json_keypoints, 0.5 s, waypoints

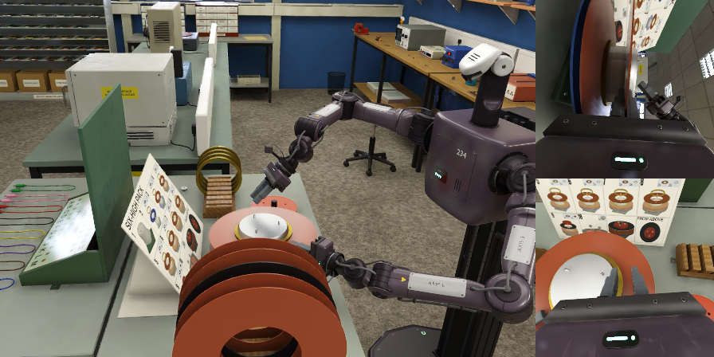R 660 -249 997, 71 -2 -71, -3 -100 0, 24. L 601 -50 929, 53 -85 -3, 1 -2 100, 2. Base. Camera 1022 968 1680, -28 -85 -44, -95 30 2
{"right": {"points": [575.0, -246.5, 1081.9, 660.4, -227.1, 996.9, 659.3, -271.0, 997.1]}, "left": {"points": [536.7, 51.6, 932.2, 600.9, -50.2, 939.6, 600.5, -49.6, 918.0]}, "base": [0.0, 0.0, 0.000]}

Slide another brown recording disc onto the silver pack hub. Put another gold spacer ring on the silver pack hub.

{"right": {"points": [564.9, -289.0, 1101.0, 650.3, -269.4, 1016.1, 649.2, -313.4, 1016.2]}, "left": {"points": [536.9, 50.5, 910.3, 601.2, -51.2, 915.1, 600.7, -50.5, 895.1]}}
